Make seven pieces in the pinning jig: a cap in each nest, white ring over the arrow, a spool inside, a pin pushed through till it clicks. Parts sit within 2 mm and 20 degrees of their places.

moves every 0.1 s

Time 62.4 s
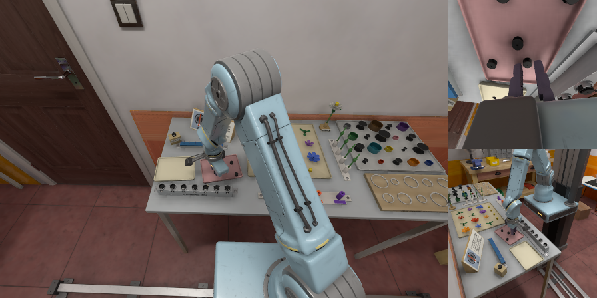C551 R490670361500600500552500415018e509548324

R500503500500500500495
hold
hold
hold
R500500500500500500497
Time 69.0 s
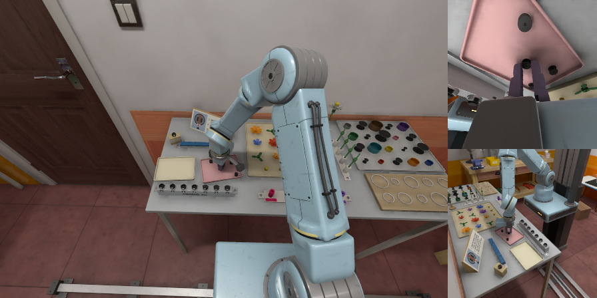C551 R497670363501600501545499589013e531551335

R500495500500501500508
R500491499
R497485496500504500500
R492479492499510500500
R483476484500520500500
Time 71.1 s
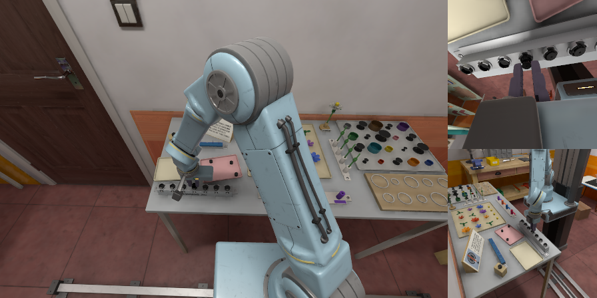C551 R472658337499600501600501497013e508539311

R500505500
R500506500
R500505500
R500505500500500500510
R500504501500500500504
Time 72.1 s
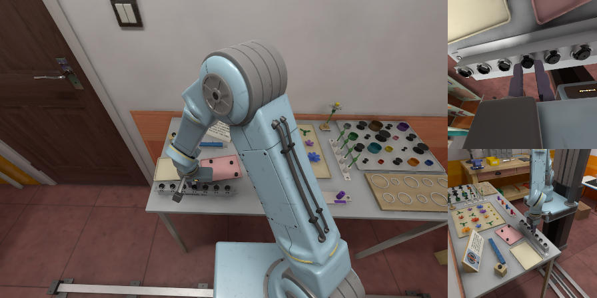C551 R471660338499600502600501498018e507540312

R507492518500490500500
R511493529500483500500
R517498542499476500500
R520504549499472499500
R521511550500471499500
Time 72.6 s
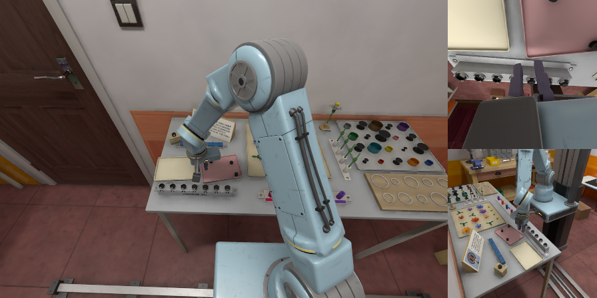C551 R477657353499600501596501528018e517543323

R517515543500474500500
R513517533500481500500
R509518521500488500500
R504514510501494500500
R501509503501498500500
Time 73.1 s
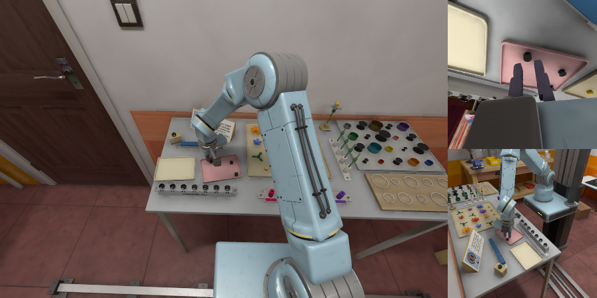C551 R485666371500600500580500560018e523553335

R499505500
hold
hold
hold
R500501500500498500500
R501503500500496500500
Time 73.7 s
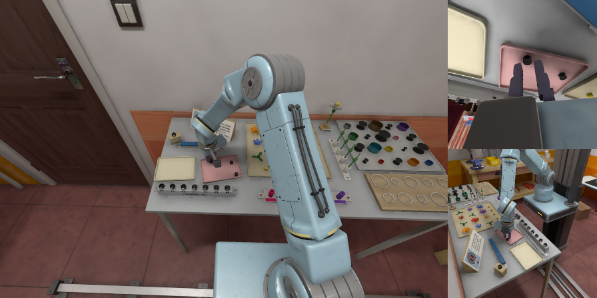C551 R485668371500600501579500562018e523554335

R501505499500496500500e503504504
R500505499
R499504500500499500500
R500503500500499500495
R500502500
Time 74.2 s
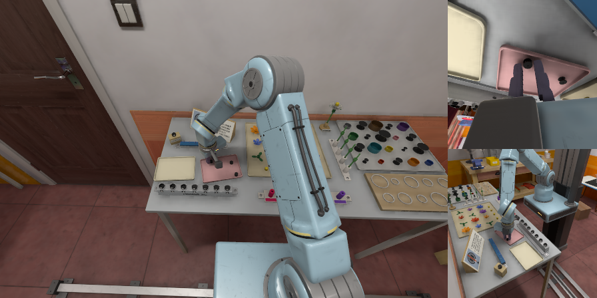C551 R485670371500600501576500565017e523556337

hold
R500501500500500500497
hold
R500500500500500500496
R500500500500500500508
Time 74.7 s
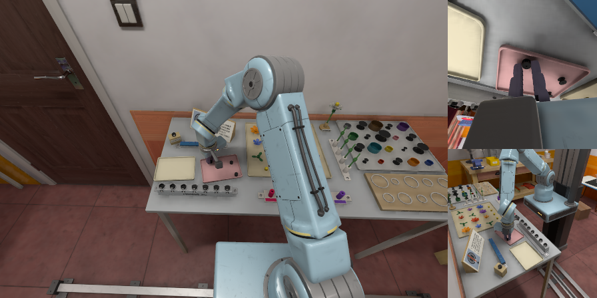C551 R485670371500600501576500565013e523556337

R500496500
R499491499500501500500
R497485496500503500500
R493480490500506500500
R486477480500513500500
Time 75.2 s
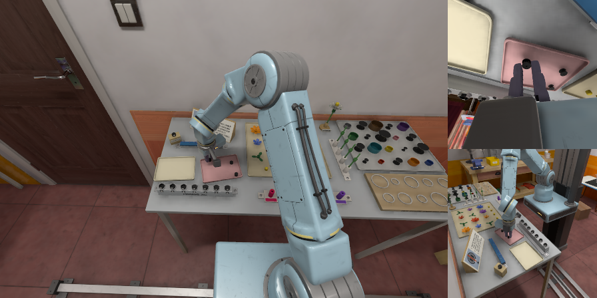C551 R483664369500600501579500561013e523551333

R478478469500519500500
R471481459500526500500
R467486453499530500500
R468493454499529500500
R472499459500526500500
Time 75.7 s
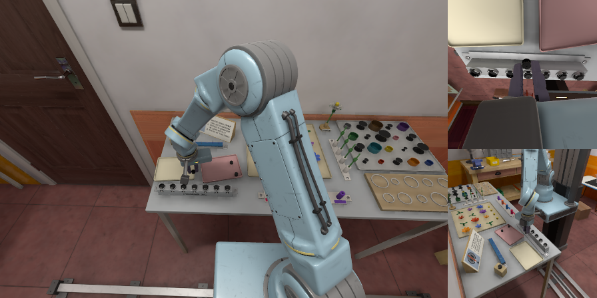C551 R468655348500600501598500519013e510541317

R479503469500519500500
R486504480500513500500
R493505491499507500500
R497504497
hold
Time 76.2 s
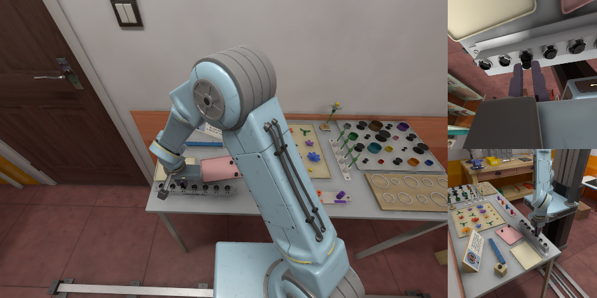C551 R462657338500600500600500497013e503541311

hold
hold
R501501500501500500500
R501502500502500501500
R500503500
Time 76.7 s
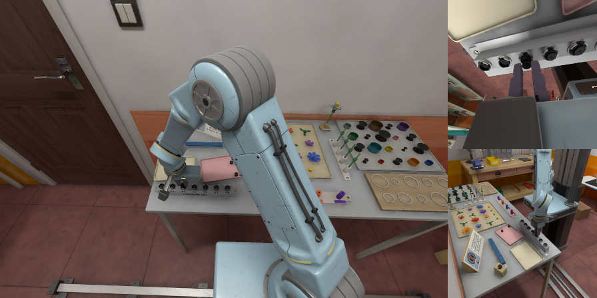C551 R462658338499600502600501497013e503541311

R500504500
R500505500
R500506500
R500505500
R500503500500500500510
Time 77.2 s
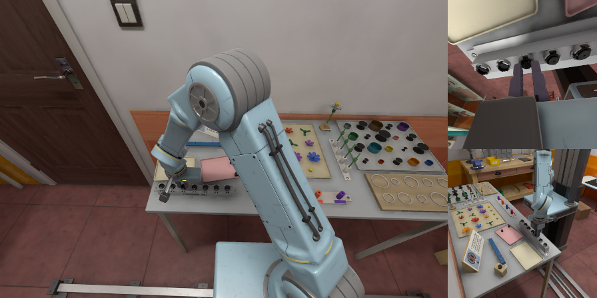C551 R462660338499600502600501497014e501543311

R500501500500500500505
hold
hold
hold
R499499500
R500498501
